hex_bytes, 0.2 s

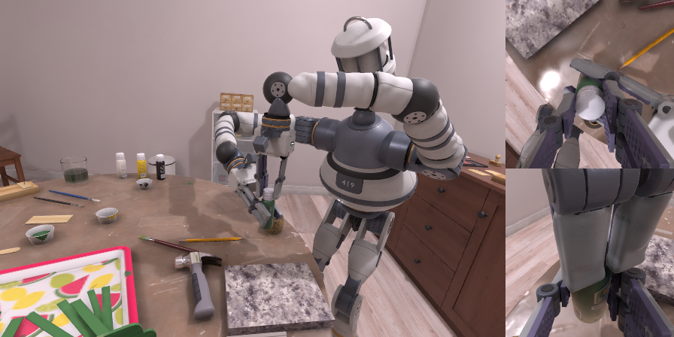R 63 309 553, 53 42 -73, -81 0 -59, 30. L 58 248 561, 0 100 0, -89 0 46, 26. Camera 413, 2 33 94, 100 -7 0

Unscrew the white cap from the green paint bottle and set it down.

7FD8107FD6FA7FD87CFFF8097FE7FA80A7ED2E6FF3
